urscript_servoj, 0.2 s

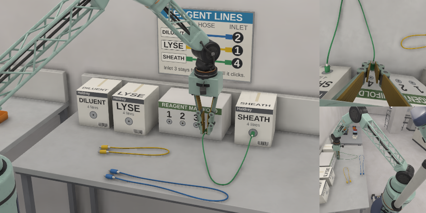R joints -2 50 86 5 41 -43, 933 51 982, 5 5 -100, -67 75 1, 15. Torso joints 219. Base. Camera -118 -1606 1909, 42 82 -39, 89 -46 -2
servoj([-0.0370, 0.8787, 1.4968, 0.0797, 0.7177, -0.7513])
rq_move(233)
set_torso([0.219])
set_base([0.000, 0.000, 0.0000])

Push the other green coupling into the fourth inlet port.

servoj([-0.0432, 0.8863, 1.4871, 0.0814, 0.7043, -0.7517])
rq_move(255)
set_base([0.000, 0.000, 0.0003])
